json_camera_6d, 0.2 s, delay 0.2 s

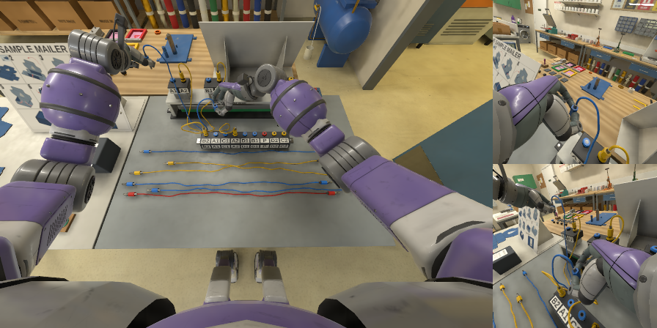R -110 -184 571, -60 63 49, -47 -78 42, 2, tips 18 35 106, 19 59 107, 6 45 63, -10 43 56. L -323 -344 553, 40 -18 90, 80 54 -25, 3, tips 18 -34 107, 18 -58 108, 7 -45 63, -11 -44 56. Base. Head 0 63. Camera 559, 0 -45 -89
{"right": {"position": [-0.110, -0.184, 0.571], "rotation": [-0.645, -0.018, -0.764, -0.473, -0.776, 0.418], "gripper": 0.002, "thumb": [0.018, 0.035, 0.106], "index": [0.019, 0.059, 0.107], "middle": [0.006, 0.045, 0.063], "ring": [-0.010, 0.043, 0.056]}, "left": {"position": [-0.323, -0.344, 0.553], "rotation": [0.443, -0.821, -0.359, 0.804, 0.541, -0.247], "gripper": 0.003, "thumb": [0.018, -0.034, 0.107], "index": [0.018, -0.058, 0.108], "middle": [0.007, -0.045, 0.063], "ring": [-0.011, -0.044, 0.056]}, "base": [0.000, 0.000, 0.000], "head": [0.001, 1.100]}

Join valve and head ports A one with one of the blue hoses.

{"right": {"position": [-0.134, -0.167, 0.609], "rotation": [-0.603, -0.036, -0.797, -0.479, -0.782, 0.398], "gripper": 0.000, "thumb": [0.019, 0.047, 0.100], "index": [0.021, 0.048, 0.102], "middle": [0.006, 0.045, 0.062], "ring": [-0.010, 0.043, 0.056]}, "left": {"position": [-0.315, -0.352, 0.576], "rotation": [0.387, -0.834, -0.393, 0.825, 0.504, -0.257], "gripper": 0.000, "thumb": [0.019, -0.041, 0.103], "index": [0.019, -0.052, 0.105], "middle": [0.007, -0.045, 0.063], "ring": [-0.010, -0.043, 0.056]}, "base": [0.000, 0.000, 0.000], "head": [0.003, 1.097]}
